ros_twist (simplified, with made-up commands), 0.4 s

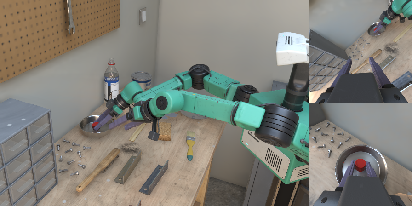R 585 -523 36, 69 -14 -71, -20 -98 0, 33. L 579 -202 223, 44 -61 -66, -90 -24 -38, 55. Camera 856 663 799, -37 -80 -47, -92 39 6

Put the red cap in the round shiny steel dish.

right_twist: {linear: {x: 0.001, y: -0.001, z: 0.000}, angular: {x: 0.00, y: 0.00, z: 0.00}}
right_gripper: {position: 0.059}
left_twist: {linear: {x: 0.000, y: 0.000, z: 0.000}, angular: {x: 0.00, y: 0.00, z: 0.00}}
left_gripper: {position: 0.055}
